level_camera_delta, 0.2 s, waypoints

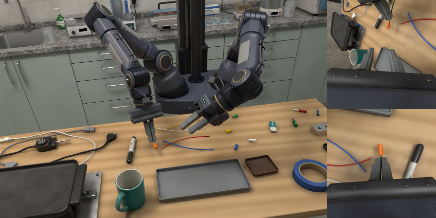R -85 614 753, 15 91 -39, -93 0 -36, 3. L 42 517 677, -76 65 3, 62 70 36, 34. Camera 1486, -4 55 84, 100 7 0

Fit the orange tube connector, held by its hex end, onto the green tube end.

R494522502500502500498 L508488491500500500500
